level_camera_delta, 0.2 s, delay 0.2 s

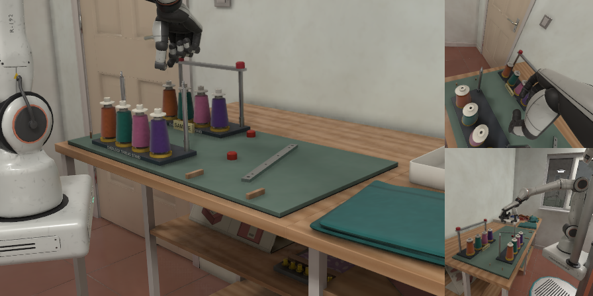R -154 239 1586, -13 99 4, 27 -1 96, 19, tips 24 38 154, 24 96 156, 9 61 105, -14 57 93, -30 56 84. Base. Camera 466, -1 28 96, 100 3 0

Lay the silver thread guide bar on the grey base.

R575508436502554505499t500500500i500500500m500500500r500500500l500500500 B500500500
